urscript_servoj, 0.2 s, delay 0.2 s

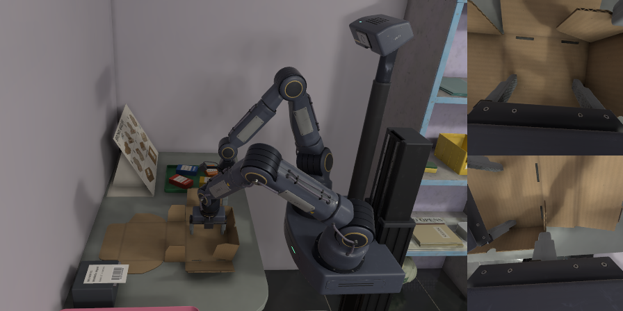R joints -44 37 -47 117 10 38 -5, 393 -177 89, -1 0 -100, 0 -100 0, 0. L joints -14 61 16 91 -28 31 -44, 460 -93 17, 0 -35 -94, -100 0 0, 100. Torso joints 506. Base. Camera 552 1126 908, -12 -90 -43, -99 10 7
servoj([-0.7745, 0.6414, -0.8245, 2.0459, 0.1742, 0.6620, -0.0808]) # right
rq_move(255) # right
servoj([-0.2510, 1.0697, 0.2875, 1.5905, -0.4838, 0.5492, -0.7632]) # left
rq_move(24) # left
set_torso([0.506])
set_base([0.000, 0.000, 0.0000])

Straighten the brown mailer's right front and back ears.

servoj([-0.7153, 0.6881, -0.7890, 1.9692, 0.1913, 0.6770, -0.0985]) # right
servoj([-0.2566, 1.0900, 0.2732, 1.5886, -0.4913, 0.5348, -0.7570]) # left
rq_move(23) # left
set_torso([0.505])
set_base([0.000, 0.000, 0.0001])
